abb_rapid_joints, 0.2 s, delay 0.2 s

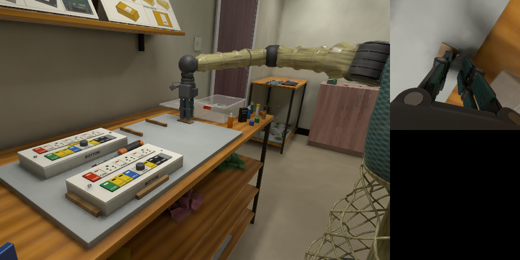R joints 103 88 70 102 89 84 51, 590 -664 828, -1 0 -100, -61 -79 1, 22. Torso joints 566. Base. Camera 841 389 1138, -26 -91 -34, -97 25 5
MoveAbsJ [103.4,88.5,70.3,102.3,88.9,84.4,51.2], vmax, fine, tool0;
g_MoveTo 22.0;
Set_torso [565.5];
Set_base [0.0,0.0,0.0];

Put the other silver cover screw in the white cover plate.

MoveAbsJ [103.3,88.4,70.1,102.5,88.6,84.0,51.6], vmax, fine, tool0;
